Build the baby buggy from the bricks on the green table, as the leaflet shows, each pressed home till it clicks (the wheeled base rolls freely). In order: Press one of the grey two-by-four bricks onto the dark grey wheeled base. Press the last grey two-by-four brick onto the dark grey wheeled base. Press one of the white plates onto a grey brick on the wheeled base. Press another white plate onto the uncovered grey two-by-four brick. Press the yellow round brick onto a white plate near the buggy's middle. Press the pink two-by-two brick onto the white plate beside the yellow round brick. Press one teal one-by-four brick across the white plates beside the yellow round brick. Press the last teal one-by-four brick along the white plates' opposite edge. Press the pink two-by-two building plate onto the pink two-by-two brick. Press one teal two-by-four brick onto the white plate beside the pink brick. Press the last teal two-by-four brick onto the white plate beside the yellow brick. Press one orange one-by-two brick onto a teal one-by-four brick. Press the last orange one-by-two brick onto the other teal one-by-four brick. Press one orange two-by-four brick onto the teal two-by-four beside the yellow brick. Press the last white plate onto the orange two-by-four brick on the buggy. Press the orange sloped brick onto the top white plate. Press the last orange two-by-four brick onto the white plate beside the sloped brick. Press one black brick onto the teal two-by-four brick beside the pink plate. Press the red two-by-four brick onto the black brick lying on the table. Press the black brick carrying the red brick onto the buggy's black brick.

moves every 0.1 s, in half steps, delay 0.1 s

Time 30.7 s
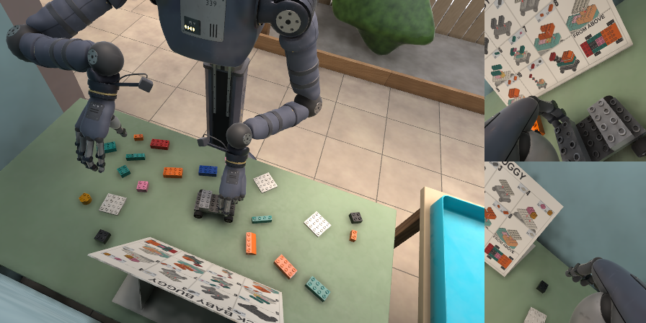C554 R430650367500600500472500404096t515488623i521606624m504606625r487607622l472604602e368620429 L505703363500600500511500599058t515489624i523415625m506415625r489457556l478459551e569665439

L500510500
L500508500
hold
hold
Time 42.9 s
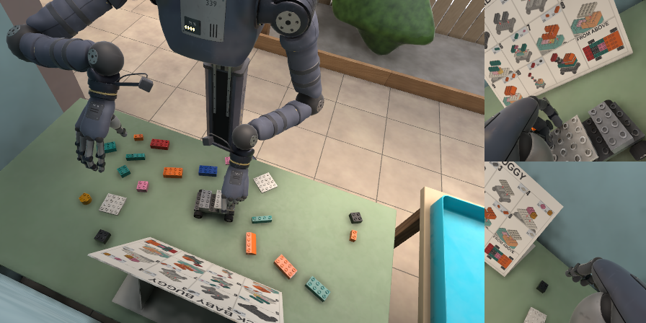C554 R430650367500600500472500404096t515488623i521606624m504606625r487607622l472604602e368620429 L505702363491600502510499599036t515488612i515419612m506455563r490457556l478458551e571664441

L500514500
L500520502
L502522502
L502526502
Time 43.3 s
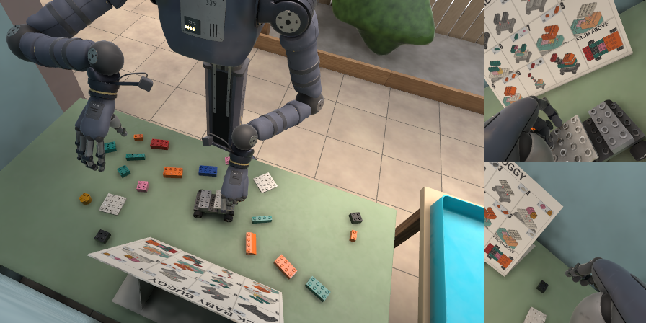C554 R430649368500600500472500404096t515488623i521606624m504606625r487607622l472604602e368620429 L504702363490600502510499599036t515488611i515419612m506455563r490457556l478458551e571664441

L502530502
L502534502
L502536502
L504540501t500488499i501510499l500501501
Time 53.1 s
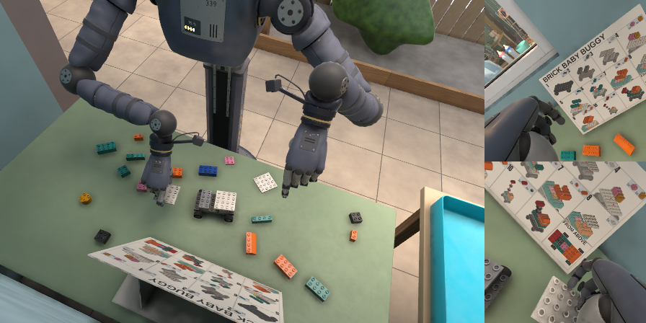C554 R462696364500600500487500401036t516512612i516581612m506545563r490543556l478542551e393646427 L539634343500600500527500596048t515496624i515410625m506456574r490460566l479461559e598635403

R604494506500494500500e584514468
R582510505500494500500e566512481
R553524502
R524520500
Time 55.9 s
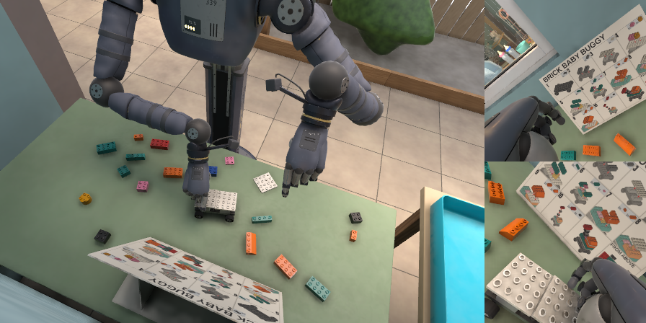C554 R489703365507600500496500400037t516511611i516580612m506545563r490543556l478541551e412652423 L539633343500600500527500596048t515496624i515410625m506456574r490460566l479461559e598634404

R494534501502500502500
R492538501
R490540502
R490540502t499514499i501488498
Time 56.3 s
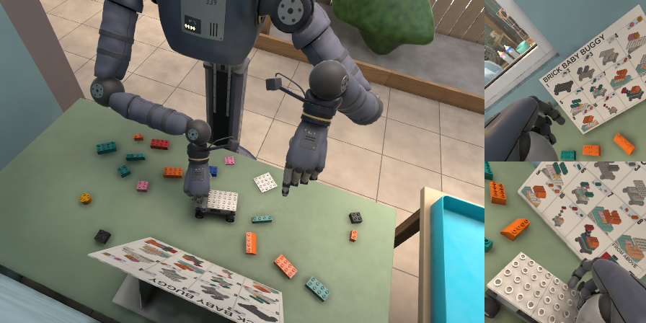C554 R489703365507600500497500400037t517511611i516580611m506545563r490543556l478541551e412652423 L539633344500600500527500596048t515496624i515410625m506456574r490460566l479461559e598634404

hold
hold
Rt499512500i501489500
hold
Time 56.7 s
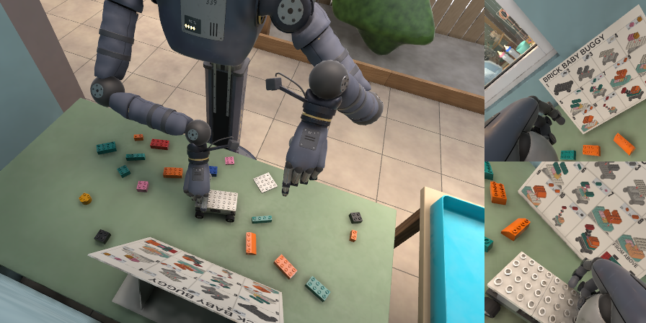C554 R489704365508600500497500400037t517511610i516581610m506545563r490543556l478541551e412652423 L539633344500600500528500596048t515496624i515410625m506456574r490460566l479461559e598634404

R490534502t499509500i500492500m500500501l500500501
R490518502t500503500i500497500l500500501
R492500501t500499501i500501501m500500499l500500499e493496495
R496496501t499498503i500502504m500500499l500500499
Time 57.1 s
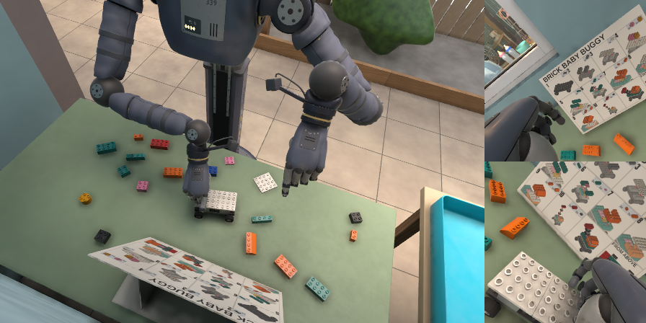C554 R488703365507600501497501400037t516511610i516581610m506545564r490543557l478542552e412652423 L539633343500600500528500596048t515496624i515410625m506456574r490460566l479461559e598635404

R498494500t500496505i500504506
R498488502t499495507i500505507
R498480500t501493511i500504511m500499505r500498504l500500501
R498474498t501497508m500498507r500499504l501498505
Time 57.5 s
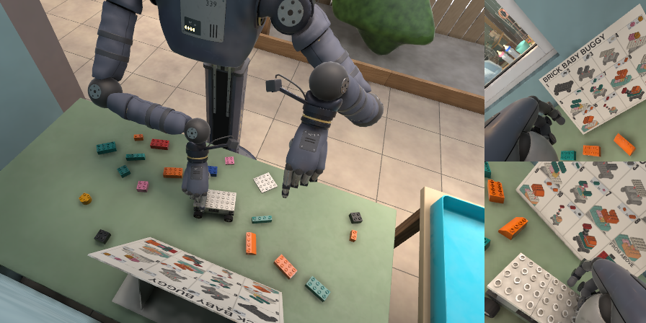C554 R488702365506600501497501400044t516506616i516586617m506545563r490543556l478542551e411651422 L539633343500600500528500596048t515496624i515410625m506456574r490460566l479461559e597635403

R498472498i500502505m500499508r500499505l501498504
R500476500t499502501m500500506r500500502l501498506
R500484502t498500501m500500505r500498504
Rr500498504l500500504
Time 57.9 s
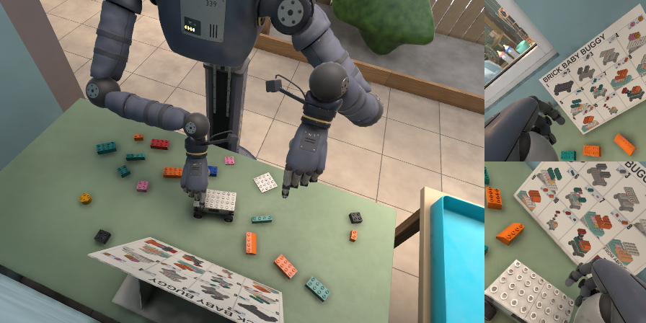C554 R487697365506600501496501400047t517505623i516589624m506543571r490542561l478539555e410650421 L539634343500600500527500596048t515496624i515410625m506456574r490460566l479461559e598635403

hold
Rr500500502
Rl501500501
R500500500
Rt500498500i500503501m500500504
Rt500493500i503507501m499505522
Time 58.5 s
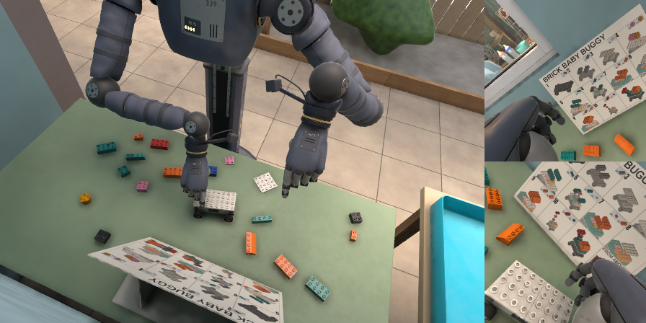C554 R488696365506600501496501400048t515504624i516589624m506543574r490540566l478539560e410650421 L539634343500600500528500596048t515496624i515410625m506456574r490460566l479461559e598635403

Rt500488500i506513501m498528544
Rt500486499i506513499m499552545
Ri506508499m499553529
R500500500i503503499m502539508
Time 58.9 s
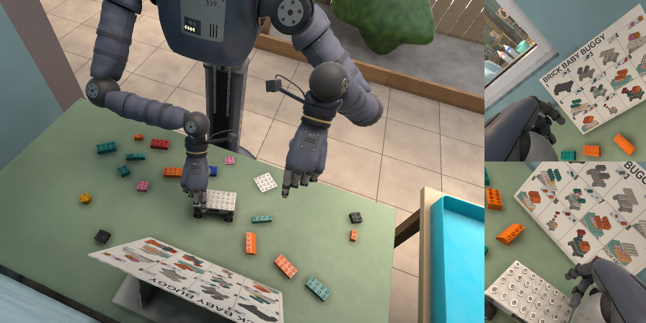C554 R488696365506600501497501400077t515492624i521603625m504566617r490540566l479539560e410650421 L539634343500600500528500596048t515496624i515410625m506456574r490460566l479461559e597635403

Rm502519500
hold
R496498501t500504501i500496501m501495500
R480486501500504500500t500511501i500488500m500488500
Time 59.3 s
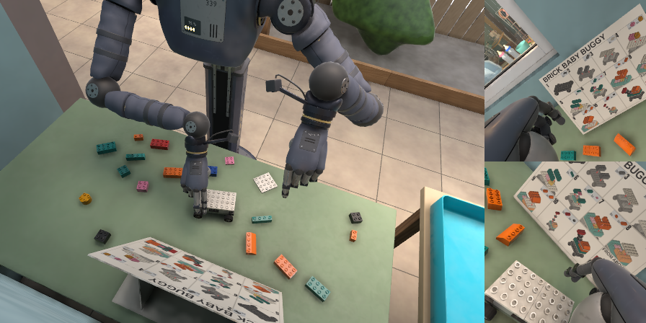C554 R488696365506600501497501400096t515488623i523604625m506606625r490540566l479539560e410650421 L539634343500600500528500596048t515496624i515410625m506456574r490460566l479461559e598635403

R456476501500508500500t500515501i500489500m500488500
R425486500500510502500t500513500m500488500e444486515
R399500500500514502500t500512500i501492499m500488500e427484526
R389510501500514502500t500504500i500497500m500497500e423486536
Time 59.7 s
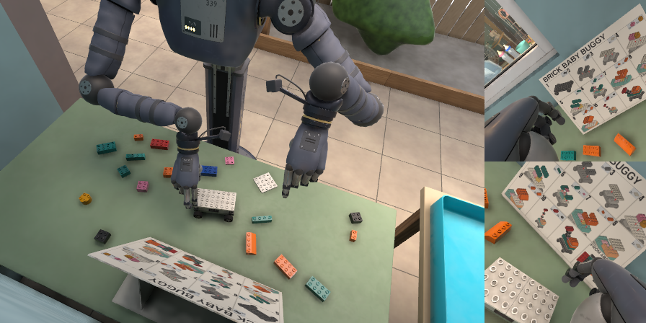C554 R479693365506600501492501400075t515502624i523592625m506593625r490540566l479539560e403649423 L539634343500600500528500596048t515496624i515410625m506456574r490460566l479461559e598634403

R391514501500514502500t501519499i500488500m500492499r500500498l500500498e428486542
R391512501498514502500t500504500i500495500m500496500r500500501l500500499e432482543
R391512501500514502500t500513499i500493500m500492499r500500499e434478545
R391512501500514502500t499495500i500501500m500499500r500500501l500500501e440476544
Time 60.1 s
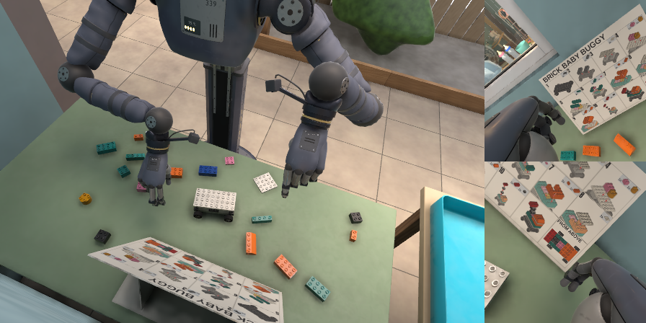C554 R458695365505600500482501402055t515514624i523584625m506585625r490540565l479539559e387645431 L539633343500600500528500596048t515496624i515410625m506456574r490460566l479461559e598635403

R391512501501514504500i500501500e444474545
R391514501501514504500e448474545
R391512501500516502500t500497500e452472544
R391512501500516502500e456470541
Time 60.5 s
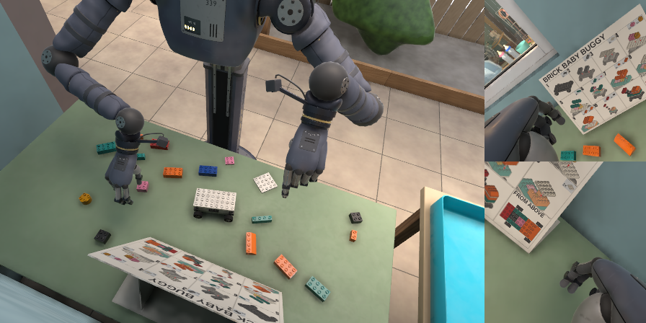C554 R431698365502600500471500404055t515512624i524582625m506582625r490540566l478539559e375640441 L539634343500600500527500596048t515496624i515410625m506456574r490460566l479461559e598634403

R391512501500514502500e460470539
R391514501500514502500e465472536
R395512500500514502500e471472533
R411510500500512502500
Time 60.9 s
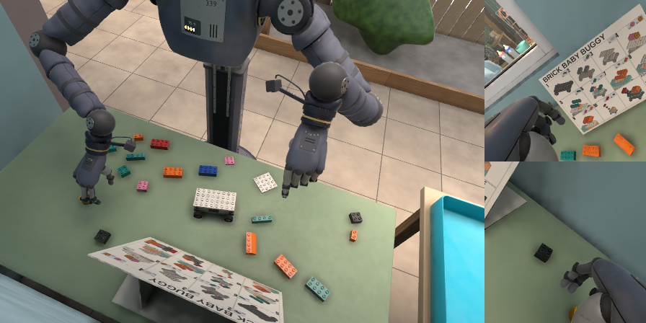C554 R408700366501600500461500408056t515512624i524582625m506582625r490540566l478539559e366633449 L539634343500600500528500596048t515496624i515410625m506456574r490460566l479461559e598635403

R433508500500508502500
R465504499
R488500500
hold
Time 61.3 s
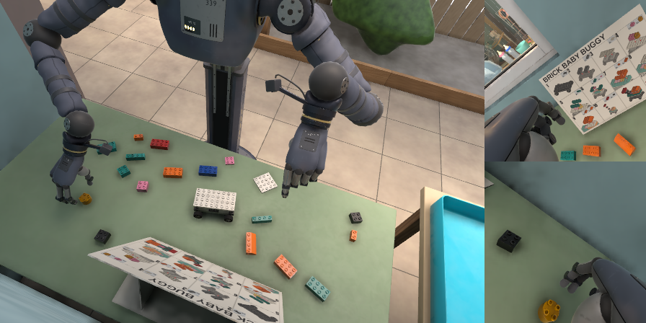C554 R393702366500600500455500411056t515512624i524582625m506582625r490540566l478539559e363630454 L539634343500600500528500596048t515496624i515410625m506456574r490460566l479461559e598634403

L500500500
R502502500t500505500i500496500m500496500
R500518498500502500500i500495500
R498534498t500505500i500495500m500496500
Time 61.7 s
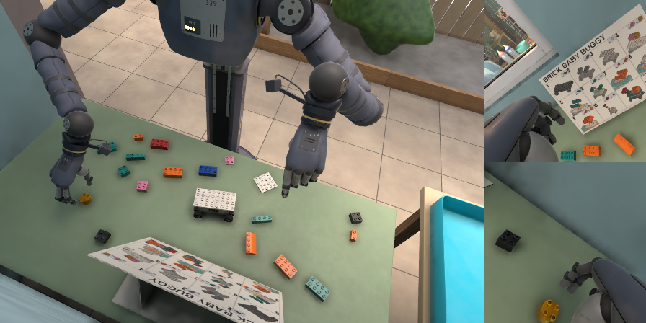C554 R393702365500600500455500411052t515514624i524581625m506580625r490540566l478539559e363630454 L539634343500600500528500596048t515496624i515410625m506456574r490460566l479461559e598634403

R498542498t500504500i500495500m500496500
R500538500t500504500i500495500m500496500
R500526500i500495500m500496500
R500514500t500504500i500495500m500496500
